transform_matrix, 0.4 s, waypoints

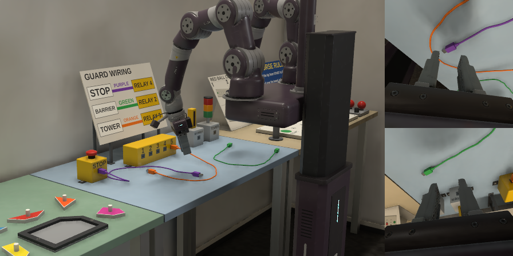R 395 -289 168, 33 -5 -94, 14 99 -1, 34. L 350 103 110, -17 -20 -97, 74 -67 0, 34. Base. Camera -800 1647 640, 57 -79 -23, -81 -59 1
right matrix: -0.934 0.139 0.328 0.395 0.129 0.990 -0.052 -0.289 -0.332 -0.006 -0.943 0.168; gripper: 0.034
left matrix: 0.646 0.744 -0.172 0.350 0.717 -0.668 -0.196 0.103 -0.261 0.003 -0.965 0.110; gripper: 0.034
base: 0.000 0.000 0.000

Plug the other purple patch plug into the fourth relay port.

right matrix: -0.937 0.129 0.324 0.395 0.120 0.992 -0.050 -0.290 -0.328 -0.008 -0.945 0.168
left matrix: 0.901 0.370 -0.227 0.343 0.357 -0.929 -0.096 0.073 -0.246 0.006 -0.969 0.092
base: 0.000 0.000 -0.001
